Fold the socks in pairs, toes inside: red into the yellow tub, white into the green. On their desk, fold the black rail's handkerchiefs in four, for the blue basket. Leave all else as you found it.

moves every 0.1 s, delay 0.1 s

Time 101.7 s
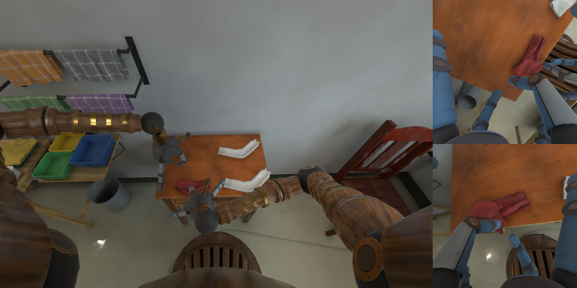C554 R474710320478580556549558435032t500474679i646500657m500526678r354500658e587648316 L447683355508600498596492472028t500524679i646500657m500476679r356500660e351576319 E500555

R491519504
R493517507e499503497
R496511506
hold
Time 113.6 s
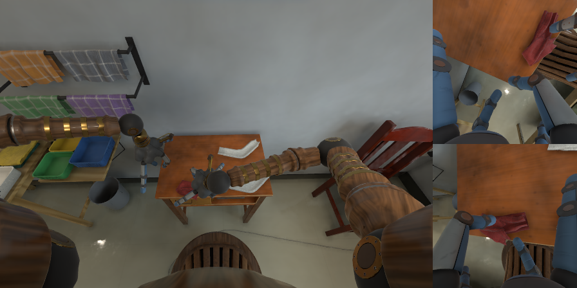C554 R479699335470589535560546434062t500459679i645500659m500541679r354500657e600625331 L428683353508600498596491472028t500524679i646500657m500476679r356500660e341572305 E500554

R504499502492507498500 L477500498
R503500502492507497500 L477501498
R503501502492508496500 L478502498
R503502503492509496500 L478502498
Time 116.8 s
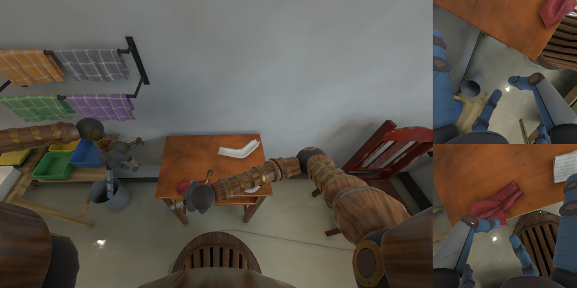C554 R475703318482593532536537414037t500471678i645500659m500527678r358500661e585636329 L395682347508600498596492472028t500524679i646500657m500476679r356500660e330562280 E500555

R497504495509496504500t500498501m500504502r497500497
R498508498510496501500r497500497
R498514499510496498500i503500497r495500496
R498522500510496496500r497500497
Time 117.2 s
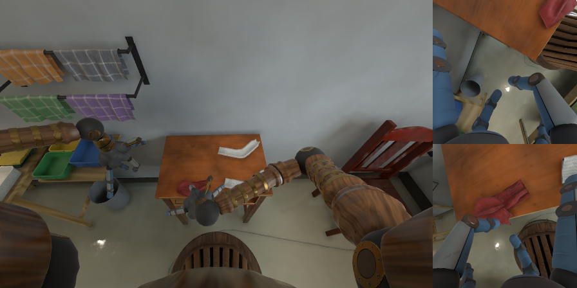C554 R474705317476586544540550423039t500470679i643500660m500529679r360500663e584636329 L395682347508600498596492472028t500524679i646500657m500476679r356500660e329562280 E500555

R499526500510496496500r497500497e487507497
R499524500510497497500r495500496
R499519500509497497500r492500493
R498512502506498497500
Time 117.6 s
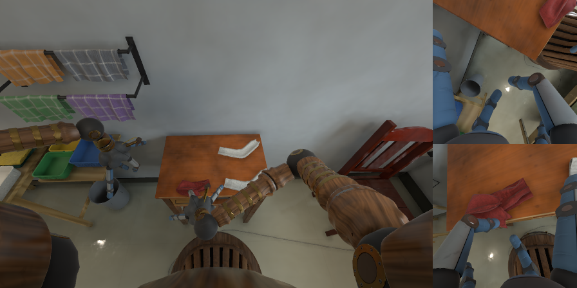C554 R474715317478580556547559434039t500470679i644500660m500529679r360500663e578639328 L395682347508600498596492472028t500524679i646500657m500476679r356500660e330562280 E500554

R496505505504499499500r496500496
R494501510
R492499512
R494499509
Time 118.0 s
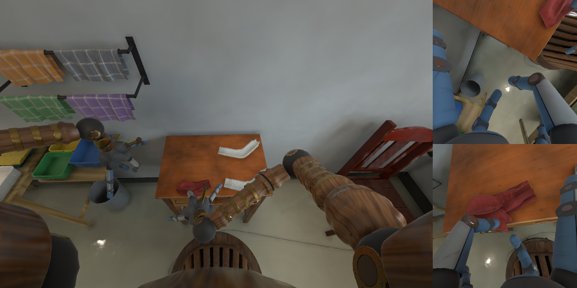C554 R472716320478577560549562438039t500470679i644500660m500529679r354500658e574639329 L395682347508600498596492472028t500524679i646500657m500476679r356500660e330562280 E500555

hold
R499501501
hold
Rt500502500i502500498m500497500
Rt500505500m500495500
Rm500495500
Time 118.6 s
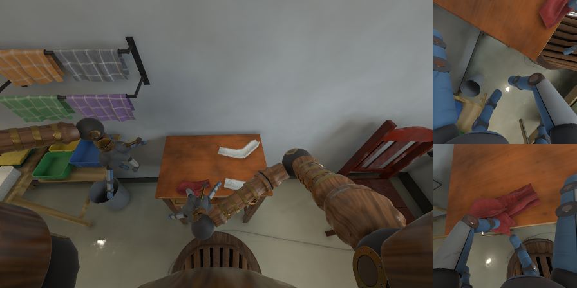C554 R471716321478577559549561438037t500471679i643500660m500528679r354500657e574639329 L395682347508600498596492472028t500524679i646500657m500476679r356500660e330562280 E500554

Rt500505500i503500497m500494500
Rt500505500m500494500
Rm500494500
Rt500505500m500494499
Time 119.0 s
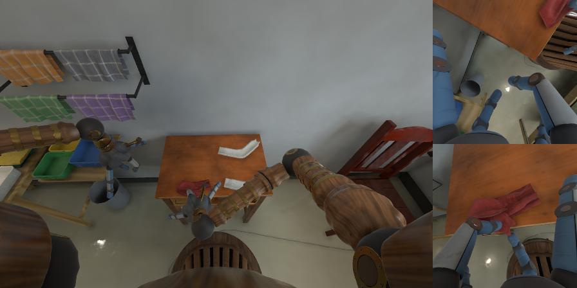C554 R471716321478577559549561438024t500478679i642500661m500521679r354500657e574639329 L395682347508600498596492472028t500524679i646500657m500476679r356500660e330562280 E500554

Rt500505500m500494499
Rt500505500m500494500
Rt500505500m500495500
Rt500505500m500495500
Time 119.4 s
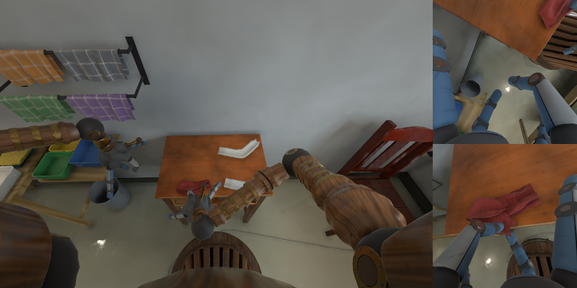C554 R471716321478577559549561438012t500484679i642500661m500515679r354500657e574639329 L395682347508600498596492472028t500524679i646500657m500476679r356500660e330562280 E500554

Rt500505500m500494500
Rt500505500m500495500
Rt500506499m500494500
Rt500501499m500493501
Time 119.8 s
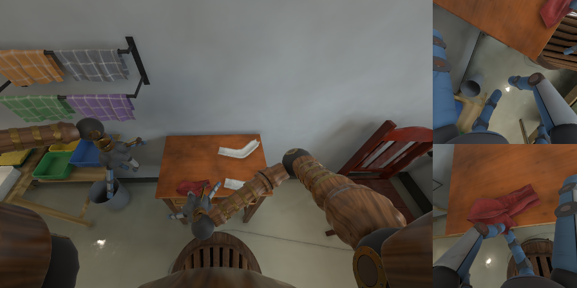C554 R471716321478577560549562438002t500487680i642500661m500509680r354500657e574639329 L395682347508600498596492472028t500524679i646500657m500476679r356500660e330562280 E500554

Rm500493500
Rt500507497i503500497m500494495r501500501
Rt500511495i501500499m500489491r505500505
Rt500515492i496500503m500484487r508500506
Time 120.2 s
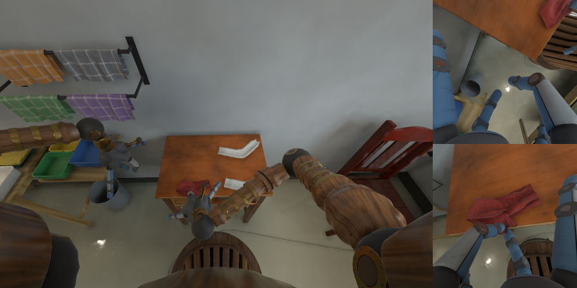C554 R471716321478577560549562438000t500487680i642500661m500507681r354500658e574639329 L395682347508600498596492472028t500524679i646500657m500476679r356500660e330562280 E500555

Ri493500505r508500506
Rt500513493i493500505r508500506
Ri496500503r508500506
Ri499500500r508500505
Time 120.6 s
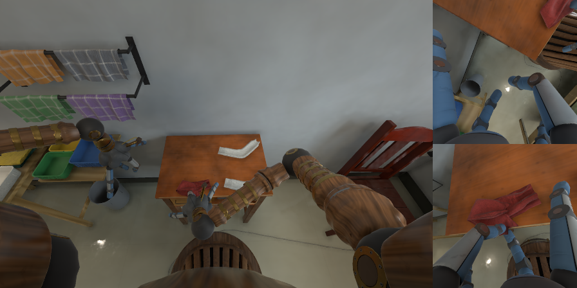C554 R471716321478577560549562438000t500489679i629500671m500509680r364500665e574639329 L395682347508600498596492472028t500524679i646500657m500476679r356500660e330562280 E500554

Ri501500499r508500505
R499502500i501500499r508500505
Rr508500505
R499501501r509500505
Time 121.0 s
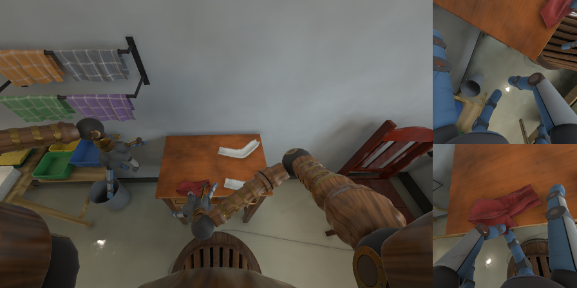C554 R471716321478577560549562438000t500490679i625500674m500509680r374500672e574639329 L395682347508600498596492472028t500524679i646500657m500476679r356500660e330562280 E500554

Rr508500504
R499501501r506500503
R499500501r504500502
hold
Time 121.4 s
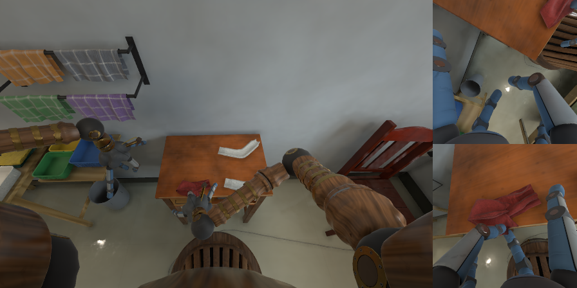C554 R471715321478577559549561438000t500490679i625500674m500509680r382500676e574639329 L395682347508600498596492472028t500524679i646500657m500476679r356500660e330562280 E500554

R499500501
hold
hold
hold
R499497500500499500500
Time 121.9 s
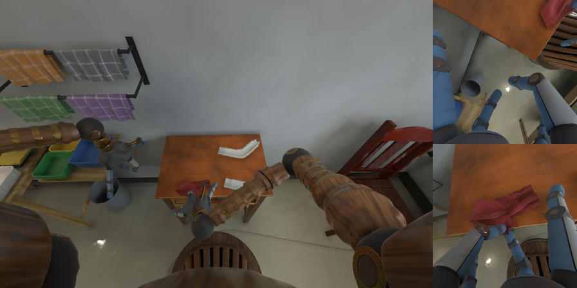C554 R471715321478577559549561438000t500490679i625500674m500509680r384500677e574638330 L395682347508600498596492472028t500524679i646500657m500476679r356500660e330562280 E500554

R499494499501499501500
R499492499501500502500
R499492500501500502500
R499493500502500502500
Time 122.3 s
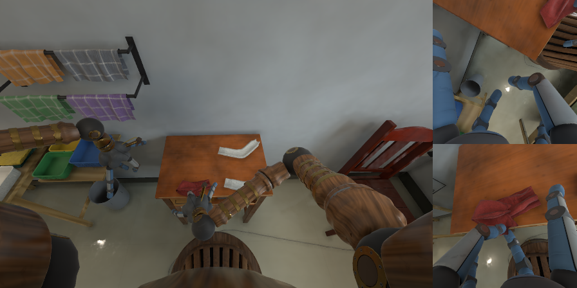C554 R471712320476576560548563439000t500490679i625500674m500509680r384500677e574638330 L395682347508600498596492472028t500524679i646500657m500476679r356500660e330562280 E500554

R499494501502499502500
R498494502502498503500
R497494503503498504500
R495494504503498504500
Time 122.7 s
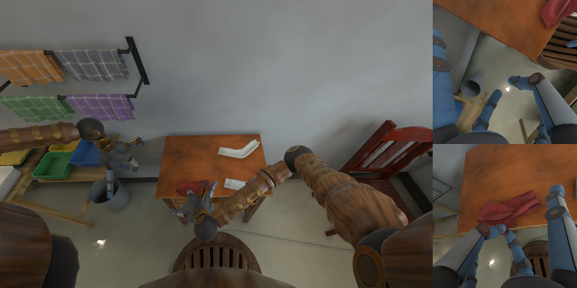C554 R471709321473574562547566441000t500490679i625500674m500509680r384500677e575636331 L395682347508600498596492472028t500524679i646500657m500476679r356500660e330562280 E500554

R493495505503497505500
R492495507503497505500e507495502
R491496509503497505500e507495503
R491497510503497505500e506495504
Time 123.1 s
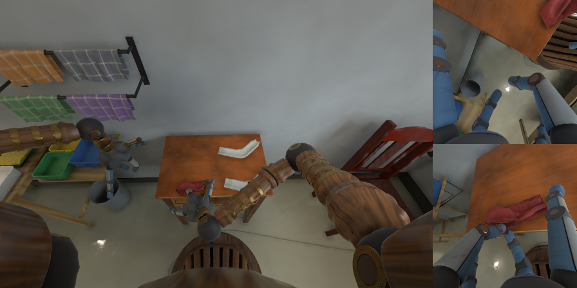C554 R468706322465569564544572446000t500490679i625500674m500509680r384500677e577634332 L395682347508600498596491472028t500524679i646500657m500476679r356500660e330563280 E500555

R491499509503497505500
R491499508502498503500
R491500508
R491501508
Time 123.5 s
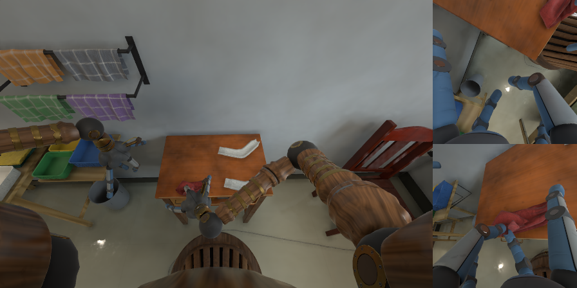C554 R464704326458564565541577451000t500490679i625500674m500509680r384500677e577633334 L395682347508600498596492472028t500524679i646500657m500476679r356500660e330562280 E500555

R491501508
R492501507
R492500507
R492500507
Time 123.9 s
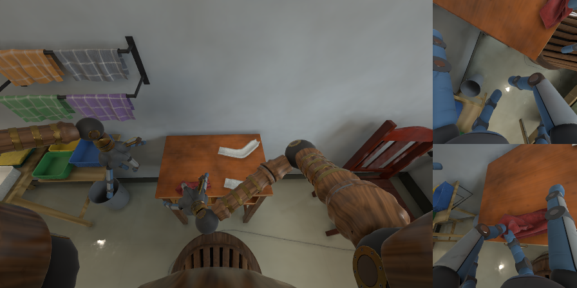C554 R461704329459563565541577451000t500490679i625500674m500509680r384500677e575632334 L395682347508600498596492472028t500524679i646500657m500476679r356500660e330562280 E500554

R492501507
R493502506
R493501505
R495501503
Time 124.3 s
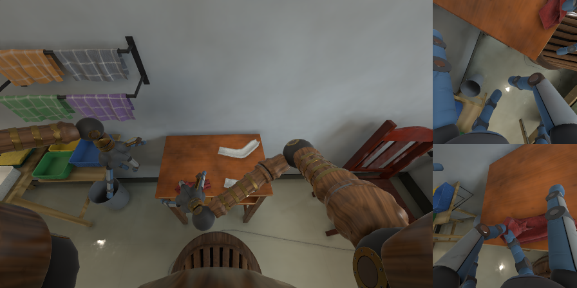C554 R458703332459563565541577451000t500490679i625500674m500509680r384500677e573632335 L395682347508600498596492472028t500524679i646500657m500476679r356500660e330562280 E500554

hold
hold
hold
hold
hold
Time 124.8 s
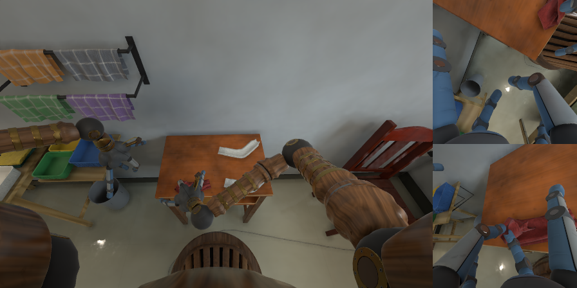C554 R457703332458563565541577451000t500490679i625500674m500509680r384500677e573632335 L395682347508600498596492472028t500524679i646500657m500476679r356500660e330562280 E500554

hold
R503501502500499500500
R506500502500497501500
R508499503500496501500
R508500503500497500500
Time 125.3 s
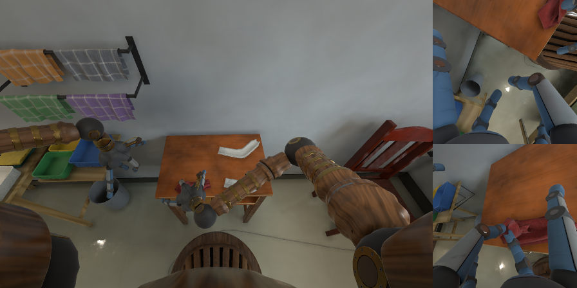C554 R459703333456563564542578453000t500490679i625500674m500509680r384500677e575630336 L395682347508600498596491472028t500524679i646500657m500476679r356500660e330562280 E500554

R508501503500497500500
R509500503500496500500
R509500502500495500500
R510501502499496500500
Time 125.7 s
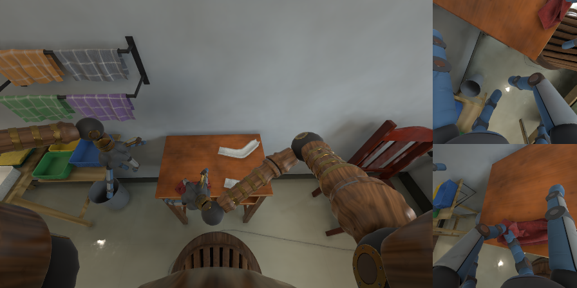C554 R463702333452563562544578455000t500490679i625500674m500509680r384500677e580626338 L395682347508600498596491472028t500524679i646500657m500476679r356500660e330562280 E500554

R510502502499496499500
R509502502499495497500
R508502501498495494500
R509502501497494492500
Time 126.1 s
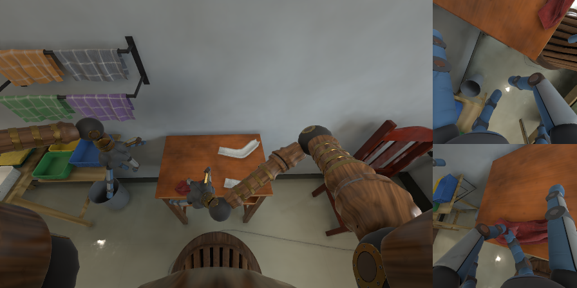C554 R467703334450565558549576458000t500490679i625500674m500509680r384500677e585620340 L395682347508600498596492472028t500524679i646500657m500476679r356500660e329562280 E500554

R509503501497494492500
R508504502497495492500
R508505502497495491500
R507505501497495492500
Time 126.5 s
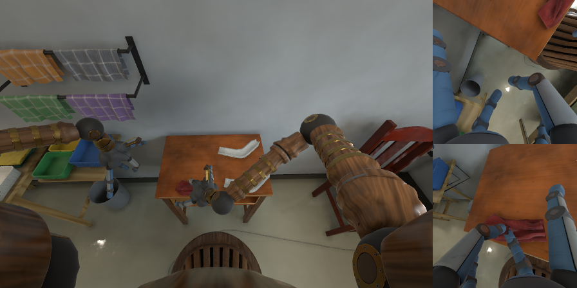C554 R471704334454573551561568459000t500490679i625500674m500509680r384500677e584611345 L395682347508600498596492472028t500524679i646500657m500476679r356500660e329562280 E500555

R507505500498496494500
R507505500499498496500
R507506501499499498500e508497499
R507506500e510500497
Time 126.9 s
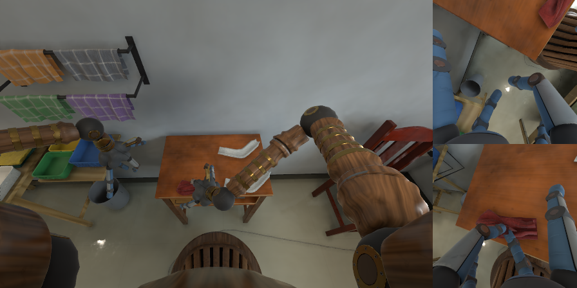C554 R475706333457577547569562461000t500490679i625500674m500509680r384500677e583604348 L395682347508600498596492472028t500524679i646500657m500476679r356500660e330562280 E500555

R506506500e509501497
R504506500e507501498
R502504500e505502498
hold
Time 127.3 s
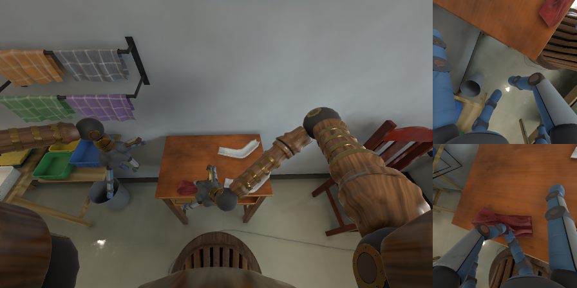C554 R478708333457577546569561461000t500490679i625500674m500509680r384500677e585605347 L395682347508600498596492472028t500524679i646500657m500476679r356500660e329562280 E500554

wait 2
Rt500510494i503500498m500484490r498500499
Rt500502497i508500495m500494494r486500492
Rt500494499i515500489m500506498r478500487
Rt500490500i515500489m500510499r478500486
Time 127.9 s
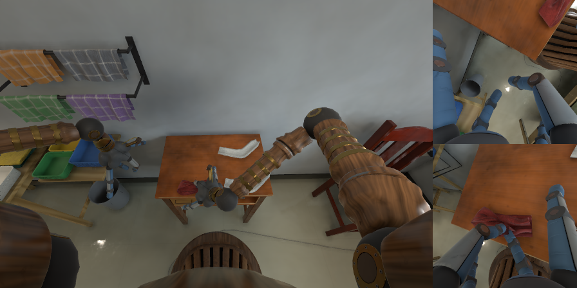C554 R478708333457577546569561461000t500490679i625500674m500509680r381500675e586605347 L395682347508600498596492472028t500524679i646500657m500476679r356500660e329562280 E500554

Rt500490501m500512500r484500489
Rt500495501m500508501r489500491
Ri506500495m500503501r494500495
hold
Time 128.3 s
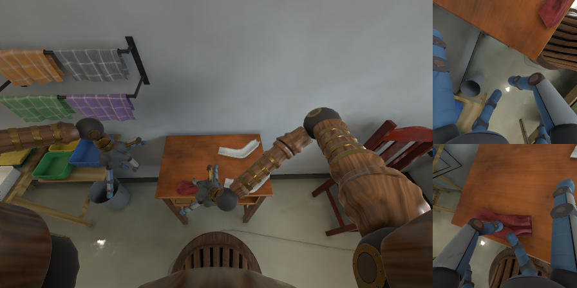C554 R478708333457577546569561461020t500480679i635500667m500520678r356500660e586605347 L395682347508600498596492472028t500524679i646500657m500476679r356500660e330562280 E500554

Rr498500498
R499500501i505500496
R500500502
R502499503i505500496r498500498
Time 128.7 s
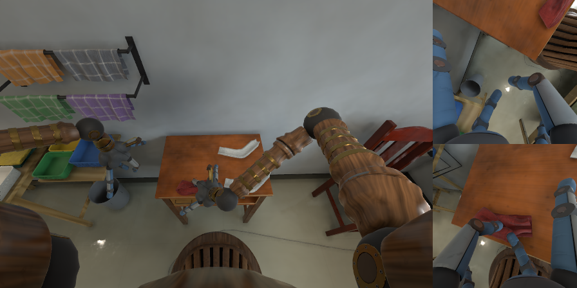C554 R478708333457577546569561461021t500480679i637500665m500520679r356500659e586605347 L395682347508600498596492472028t500524679i646500657m500476679r356500660e330562280 E500554

R505498503i505500496
R508497503i505500496
R511496503i505500496
R512494503i504500496
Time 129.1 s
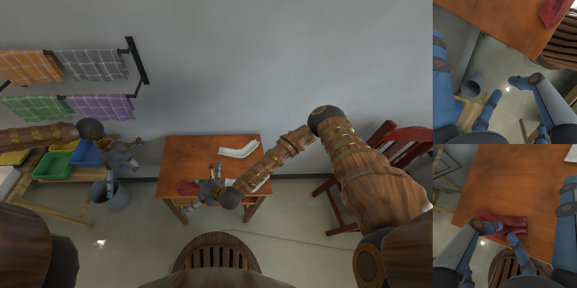C554 R481706334457577546569561461021t500480679i642500661m500520679r356500660e588603347 L395682347508600498596492472028t500524679i646500657m500476679r356500660e330562280 E500554

R509494502
R504497502
hold
hold
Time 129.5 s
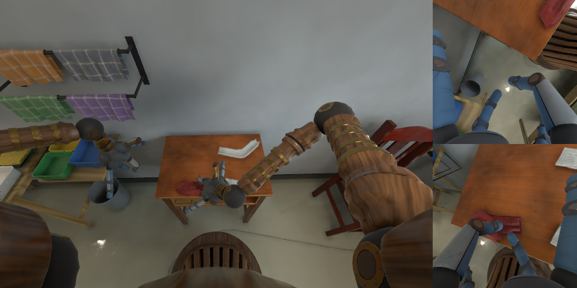C554 R484704334457577546569561461021t500480679i645500658m500520679r356500660e592600347 L395682347508600498596492472028t500524679i646500657m500476679r356500660e329562280 E500555

hold
R500500502497502499500t500497500m500503500
R502497503494504498500t500492500m500508500
R502495503493505498500t500487500m500514500
R502496503492506499500t500484500m500517500
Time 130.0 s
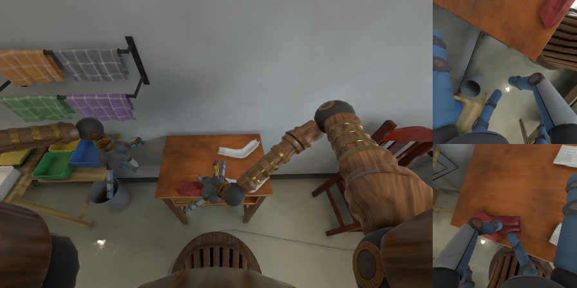C554 R485703335459580544568559456026t500477679i646500658m500522679r356500660e592598348 L395682347508600498596492472028t500524679i646500657m500476679r356500660e329562280 E500555

R502496504491506499500t500487500m500514500
R503497504491506498500
R502496504491507498500
R501497504490507498500
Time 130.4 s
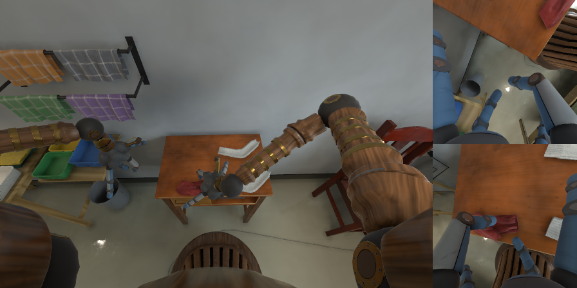C554 R487701335465586537565551443059t500460679i646500658m500539679r356500660e593593349 L395682347508600498596492472028t500524679i646500657m500476679r356500660e329562280 E500555

R501497505490507498500
R501498505490507498500e503489501
R501499505490508497500e503492501
R500500505490508497500e501491502
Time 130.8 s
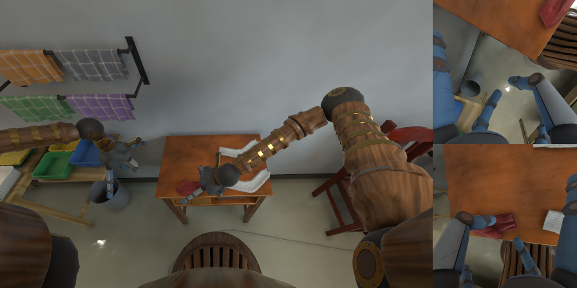C554 R488700336471591528559540430061t500459679i646500658m500540679r356500660e593588350 L395682347508600498596492472028t500524679i646500657m500476679r356500660e329562280 E500555

R499500504490508497500
R498500505491509496500
R498501504492509495500
R497502504493509494500
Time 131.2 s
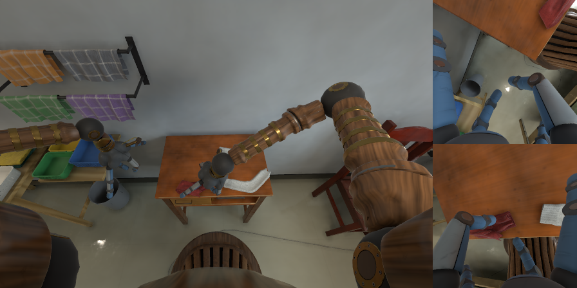C554 R488699338478596518550527418062t500459679i646500658m500540679r356500660e591584352 L395682347508600498596492472028t500524679i646500657m500476679r356500660e329562280 E500554

R498503504494509494500
R497503504495509494500
R497504504495508494500
R497504504494508495500
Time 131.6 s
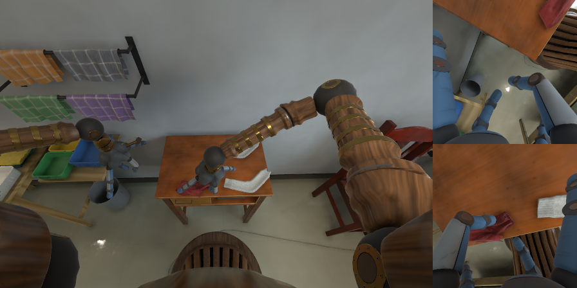C554 R488700339488599511539515409062t500459679i646500658m500540679r356500660e585584353 L395682347508600498596492472028t500524679i646500657m500476679r356500660e329562280 E500554

R496504504494508495500
R497504504495507495500
R496505503496506495500
R496505503496506496500
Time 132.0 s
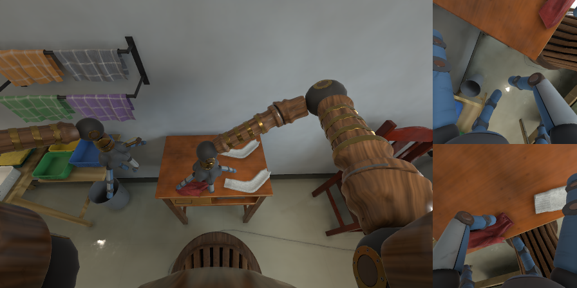C554 R487701340496600503529504404062t500459679i646500658m500540679r356500660e580585354 L395682347508600498596492472028t500524679i646500657m500476679r356500660e330562280 E500554

hold
R499501501499501499500
R500501501
hold
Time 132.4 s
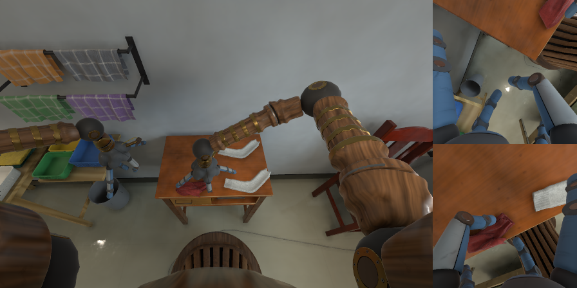C554 R487702340500600500524500403062t500459679i646500658m500540679r356500660e577586355 L395682347508600498596492472028t500524679i646500657m500476679r356500660e330562280 E500554

hold
hold
R498502496503498501500t500506500m500494500r498500498 L497502501
R496502490505496503500t500512500m500489500 L495502501
R495501487505496503500t500509500m500491500 L494501500
